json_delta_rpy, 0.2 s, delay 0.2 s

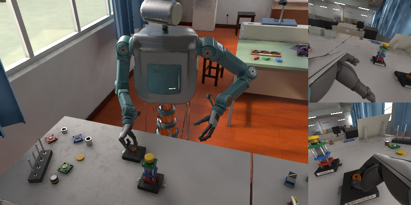R 478 -129 843, 50 60 -62, 77 -64 0, 10, tips 15 29 124, 15 63 125, 6 45 63. L 401 212 935, 20 -76 -62, -97 -26 0, 96, tips 15 12 123, 21 -106 124, 4 -106 125. Base. Camera 1407 166 1770, -82 -15 -55, -16 99 -4

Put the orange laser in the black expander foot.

{"right": {"grip": 0.00}}
